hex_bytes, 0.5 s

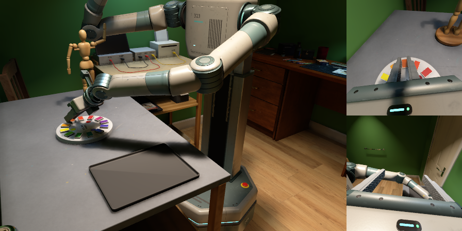R -113 -35 1096, 54 22 -81, -84 10 -53, 128. L -397 454 943, -66 63 40, 51 0 86, 19. Base. Camera 495, 1 42 91, 100 -1 0

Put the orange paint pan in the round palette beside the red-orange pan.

8008008008008008000007E080381C808804808E65800800800
